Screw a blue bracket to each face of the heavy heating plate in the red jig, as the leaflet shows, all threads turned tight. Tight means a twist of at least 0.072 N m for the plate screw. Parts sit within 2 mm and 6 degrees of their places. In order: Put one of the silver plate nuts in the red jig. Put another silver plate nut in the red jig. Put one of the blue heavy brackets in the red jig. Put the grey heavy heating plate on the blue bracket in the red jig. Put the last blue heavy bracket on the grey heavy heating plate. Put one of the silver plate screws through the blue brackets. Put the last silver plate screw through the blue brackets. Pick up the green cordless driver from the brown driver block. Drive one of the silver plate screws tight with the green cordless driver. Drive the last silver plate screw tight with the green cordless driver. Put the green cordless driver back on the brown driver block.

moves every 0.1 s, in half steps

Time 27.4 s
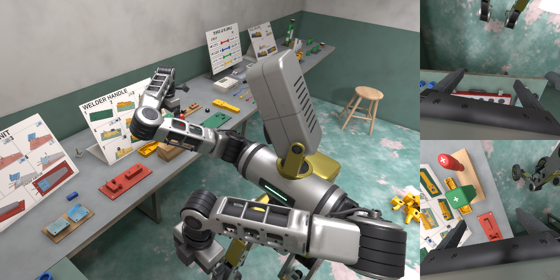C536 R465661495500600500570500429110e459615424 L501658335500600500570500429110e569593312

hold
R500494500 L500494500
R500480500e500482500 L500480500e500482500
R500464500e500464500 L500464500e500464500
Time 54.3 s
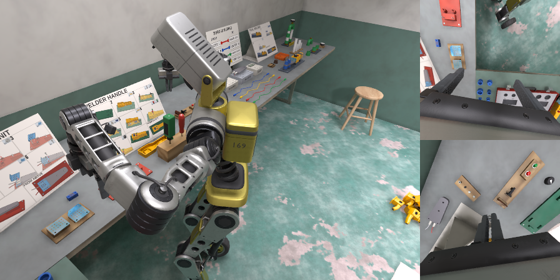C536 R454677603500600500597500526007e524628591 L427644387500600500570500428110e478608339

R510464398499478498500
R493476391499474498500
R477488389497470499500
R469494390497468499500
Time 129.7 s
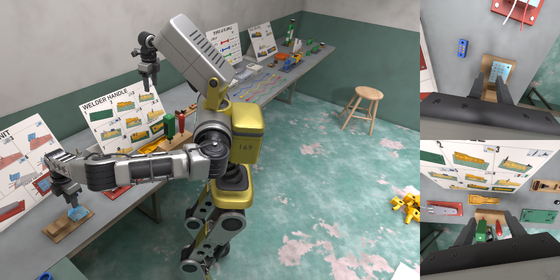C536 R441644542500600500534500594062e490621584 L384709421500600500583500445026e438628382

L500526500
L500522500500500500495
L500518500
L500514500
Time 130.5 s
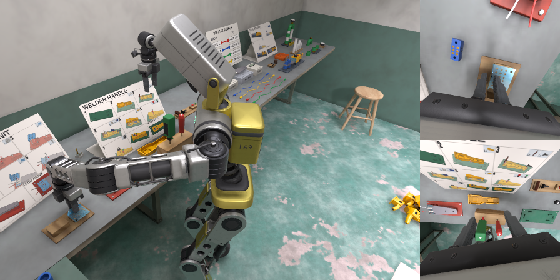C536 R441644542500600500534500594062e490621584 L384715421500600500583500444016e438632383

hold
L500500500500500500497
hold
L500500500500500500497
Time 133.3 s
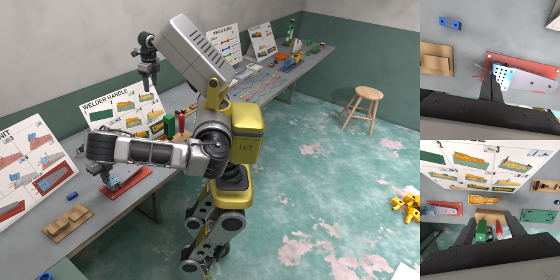C536 R441644542500600500534500594062e490621584 L407705449500600500561500579000e437615394

hold
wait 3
L501504498499496502500
L503506495499494502500
L503504497
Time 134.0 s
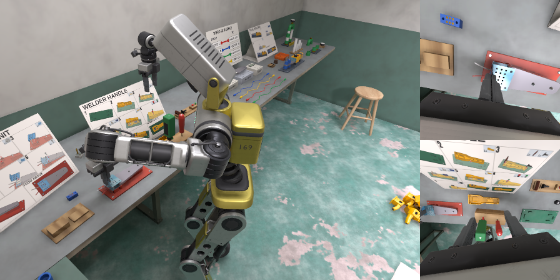C536 R441644542500600500534500594062e490621584 L408706448499600500559501581000e437614394

hold
L500504500
L500508500
L500512500
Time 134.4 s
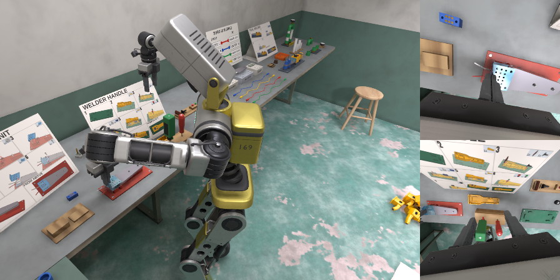C536 R441644542500600500534500594062e490621584 L408707448499600500559501581000e437615394

L500512500
L500508500
hold
hold
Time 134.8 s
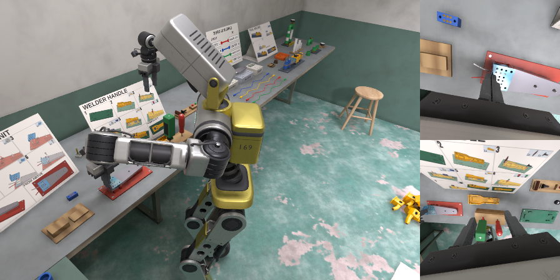C536 R441644542500600500534500594062e490621584 L408708448499600500559501581000e437616394

L500502500500500500513
hold
L500500500
hold
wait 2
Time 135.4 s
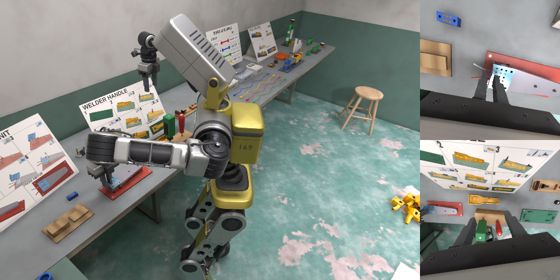C536 R441644542500600500534500594062e490621584 L408708448499600500559501581013e437616394

R501520496500506500500 L499476498
R500544492500512500493 L502450493
R503574495500516500500 L514436469500496500500
R507596504500520500500 L524432441500492500500
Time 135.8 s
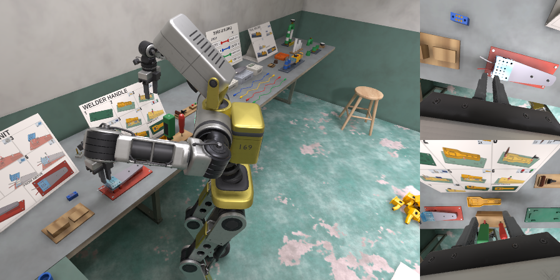C536 R441656541500600500542500591055e492623585 L410698444499600500557501582013e439610389

R516600526500524500493 L530432426500490500500
R525590549500526500500 L531436422499490498500
R534568573501526502493 L532440419499490498500
R539546589501524502500 L532440419499490498500
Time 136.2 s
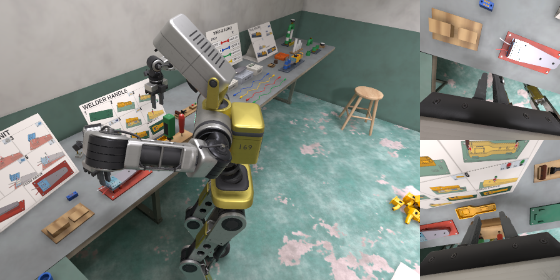C536 R447674554500600500559500581041e507628588 L416684427499600500551500586013e448600372

R542526598500522500493 L532438419499490498500e558488416
R543512602500520500500 L532438419499490498500
R542506604500518500493 L532440419498488499500
R540506605500518500500e559506489 L533438421498488499500e568506428
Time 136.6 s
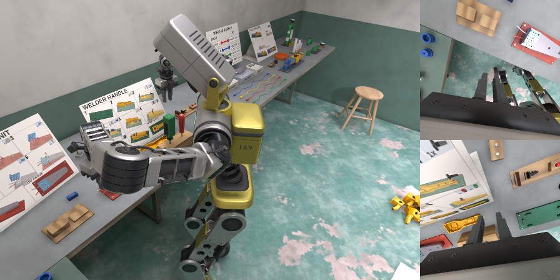C536 R456676576500600499570500571027e526628587 L424670410499600500544501590013e462598354

R536512606500516500500 L530438420499490498500e569522429
R529522604502514499500 L530438418499490498500
R520536601502510499500 L530438420499490498500
R508550598502508499500 L531438422499490498500
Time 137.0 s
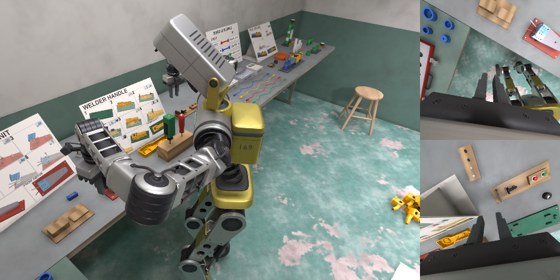C536 R462682598500600499577501564027e533629585 L430657393499600500537500593013e477602341

R491564588 L531438422499490498500
R470570576 L528440425498490499500
R442566557 L522454441498492499500
R417558537 L515468460
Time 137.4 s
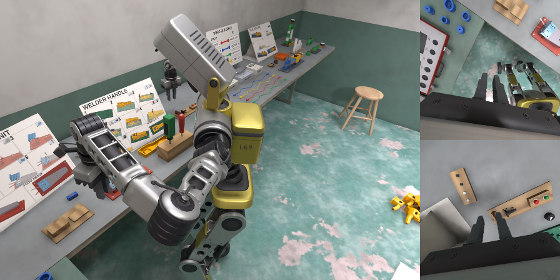C536 R454697613501600499578500563027e522629587 L436645379499600500531500595013e489608334

R401548517 L506484479499498498500
R399540503 L502496493
R420536497501502502500
R451534496
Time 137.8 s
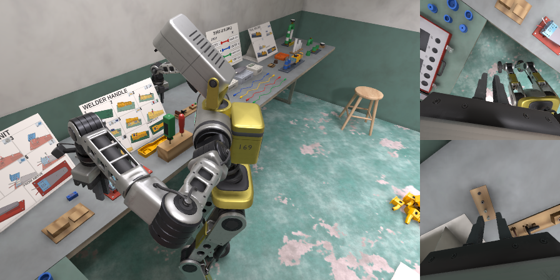C536 R436705615500600500578500562027e501632587 L436644377500600500531500595013e490609333

R476522497
hold
hold
hold
hold
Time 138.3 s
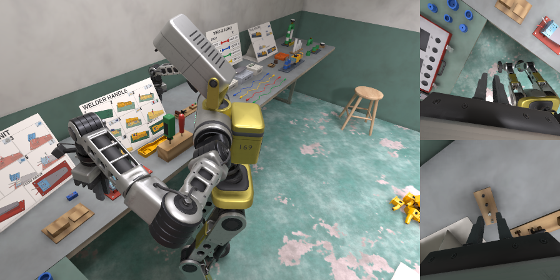C536 R434707615500600500578500562027e498633586 L437644377500600500531500595013e490609333

hold
R501516496500490500494
R502532491500484500500
R502534491500488500494
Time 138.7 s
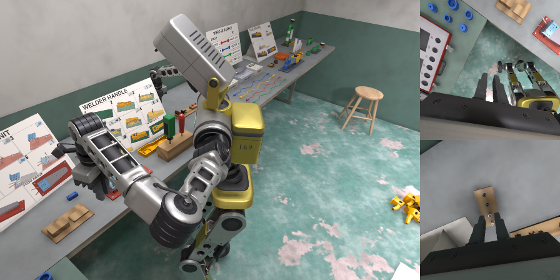C536 R434711614500600500573500568016e497633586 L436644377500600500531500595013e490609333

R501524496500494500500
R500518500
R500512500
R500506500
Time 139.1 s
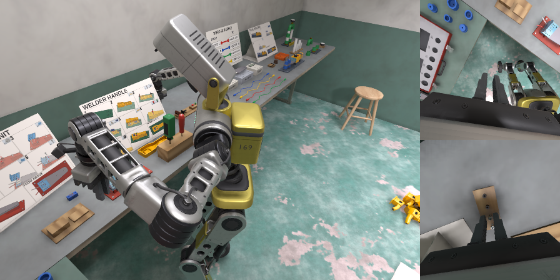C536 R435715613500600500572500569016e496634586 L436644377500600500531500595013e490609333

hold
hold
R500500500500500500494
hold
R500500500500500500496
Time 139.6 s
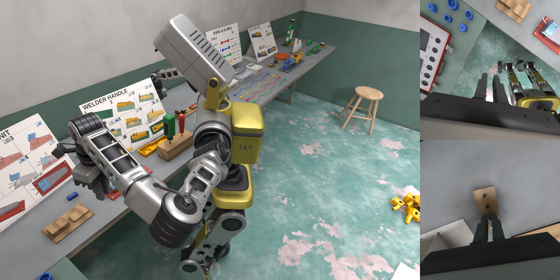C536 R435715613500600500572500569010e496634586 L436644377500600500531500595013e490609333

hold
R500500500500500500497
hold
hold
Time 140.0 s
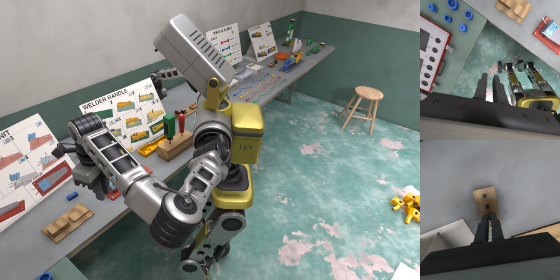C536 R435715613500600500572500569008e496634586 L436644377500600500531500595013e490609333

R500490500
R500476500
R504456501
R516442504
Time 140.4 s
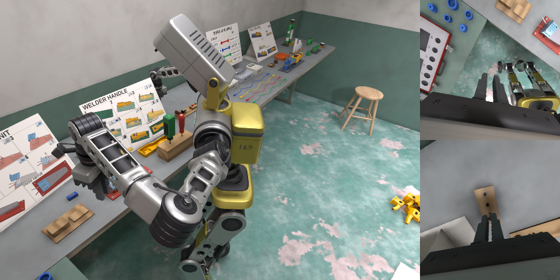C536 R435710613500600500572500569008e498633586 L436644377500600500531500595013e490609333

R547438511
R577442514
R596446513
R597448502e601494495 Le498500501
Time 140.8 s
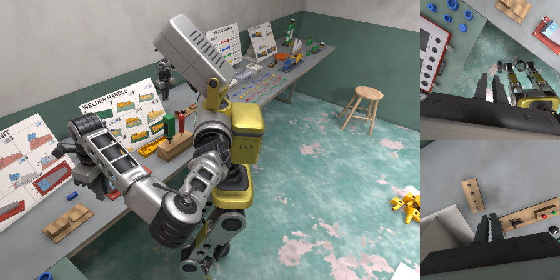C536 R449697616500600500572500569008e515629588 L437644377500600500531500595013e490609333

R580444474
R556442444
R527440421 L499500498
R501444406
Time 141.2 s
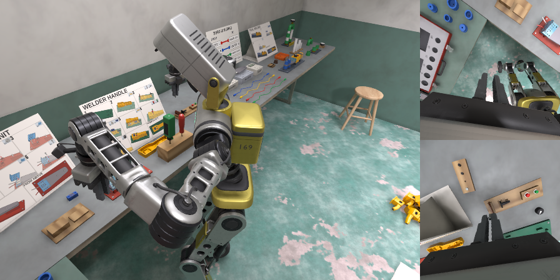C536 R462684606500600501572500569008e532629585 L437644377500600500531500595013e490609333

R487450400
R482454397
R479460396e477504507
R476466392e465506508 Le504494501
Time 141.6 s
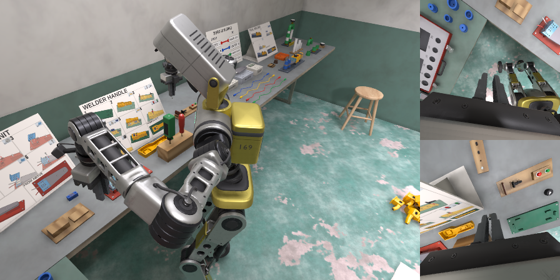C536 R459674584500600501572500569008e531629586 L437644377500600500531500595013e490609333

R472472392
R469480390498502499500
R467490391
R465498391
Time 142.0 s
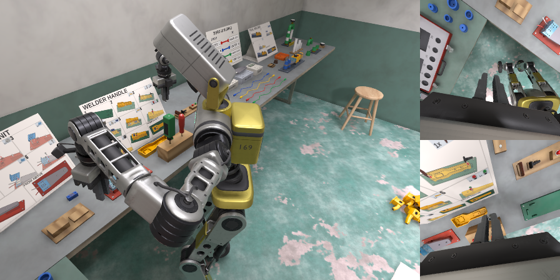C536 R453670561500600500573500568008e518628588 L436644377500600500531500595013e490608333

R464504392498502501500
R464510392
R464514394500502500500e397494483
R464516394e393490476
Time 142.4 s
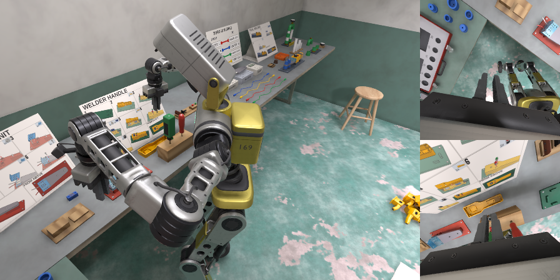C536 R445671537500600500574500567008e497627586 L436644377500600500531500595013e490608333

R465520396498502501500
R467524395498502501500
R467528397500504500500
R465528398
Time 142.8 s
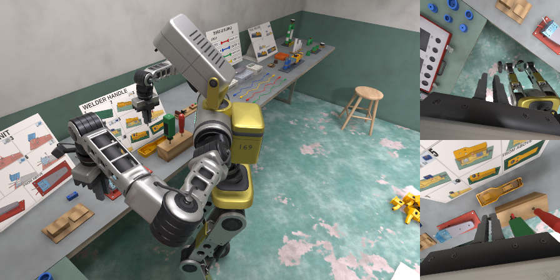C536 R439676517500600500575500567008e473627577 L436644377500600500531500595013e490608333

R465532398498502501500
R465534398498502501500
R468536399e423512417
R468536399499504502500e433508414
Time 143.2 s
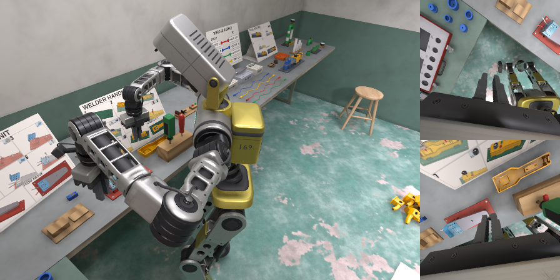C536 R431684492501600501576499565008e455630560 L436644377500600500531500595013e490608333

R466536400e443518413
R466536400498502501500e449524407
R466536400500502500500e457520404
R466536401500504500500
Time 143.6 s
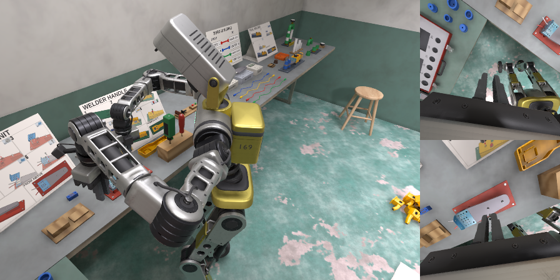C536 R424692470501600501578499563008e443634539 L436644377500600500531500595013e490608333

R469538409
R473544424499502502500
R482546455
R491542484
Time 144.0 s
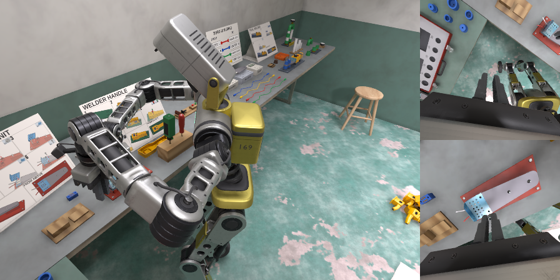C536 R419701454500600501579499562008e439639523 L436644377500600500531500595013e490608333

R496524499
hold
R501500502
hold
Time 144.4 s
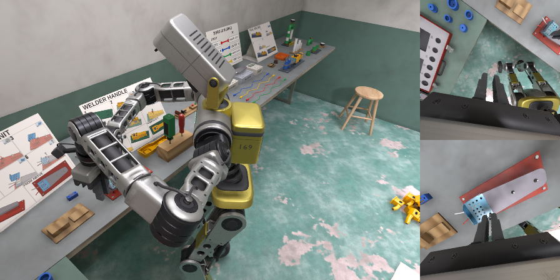C536 R418704454500600500579500562008e440641522 L436644377500600500531500595013e490608333

hold
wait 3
R500502500
R500504500
hold
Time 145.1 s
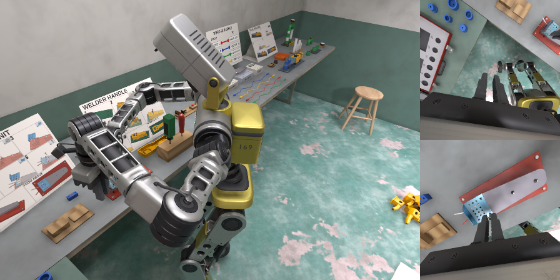C536 R418704454500600500579500562008e440641522 L436644377500600500531500595013e490608333

R500502500
R500504500
R500506500
R501506498
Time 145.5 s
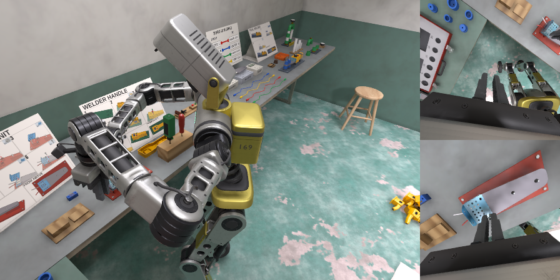C536 R418705454500600500579500562008e440641522 L436644377500600500531500595013e490608333

R499506498
R500504500
hold
hold
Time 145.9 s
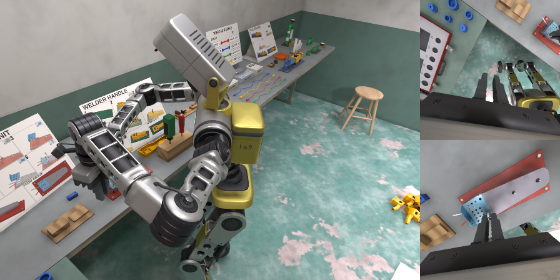C536 R418706454500600500579500562008e440642522 L436644377500600500531500595013e490608333

hold
R500506500
R500510500
R500512500
R500510500
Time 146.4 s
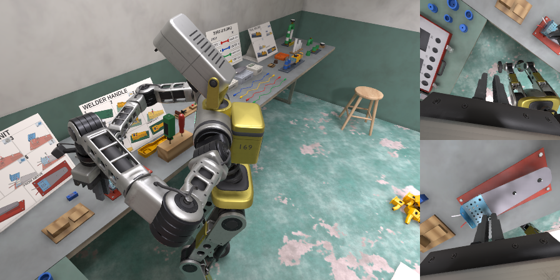C536 R418708454500600500579500562008e440643522 L436644377500600500531500595013e490608333

R500508500
R500506500
hold
hold
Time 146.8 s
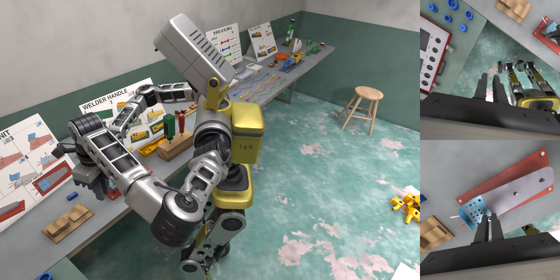C536 R418709454500600500579500562008e440643522 L437644377500600500531500595013e490608333

R500502500500500500507
hold
hold
hold
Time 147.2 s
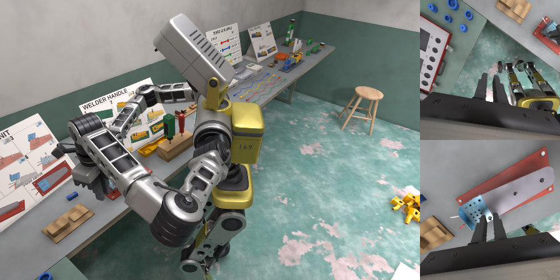C536 R418709454500600500579500562015e440643522 L436644377500600500531500595013e490608333

hold
hold
R500476506
R501452518
R507446552
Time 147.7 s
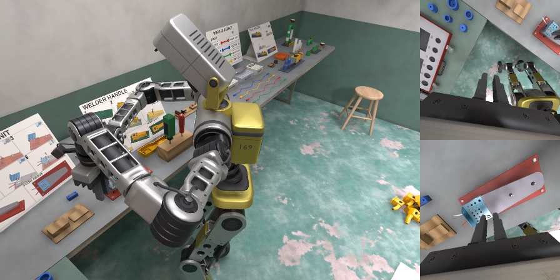C536 R419702457500600500579500562015e440641524 L436644377500600500531500595013e490608333

R511452584500498500511
R512458603
R513462607499496498500
R513466607
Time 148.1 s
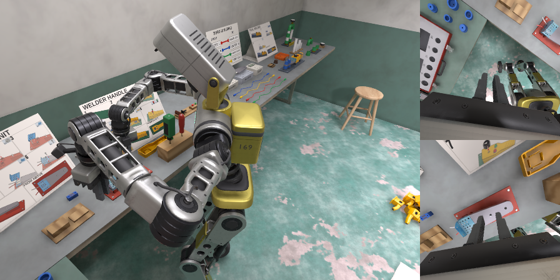C536 R421694479500600499577501563026e445636544 L436644377500600500531500595013e490608333

R513466607
R517468606502498499500
R517468607502496499500e564478583
R521470606e571480577
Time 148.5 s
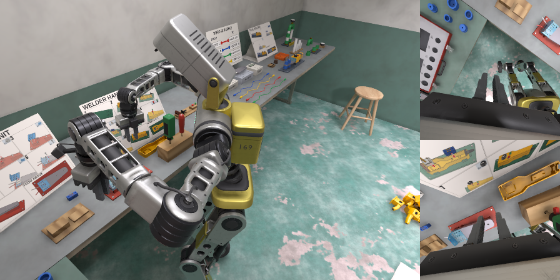C536 R425686502500600500576501565026e458631564 L436644377500600500531500595013e490608333

R524474608e578484573
R526476607500498500500e584488565
R528480607e589494559
R531482605502498499500e592494550
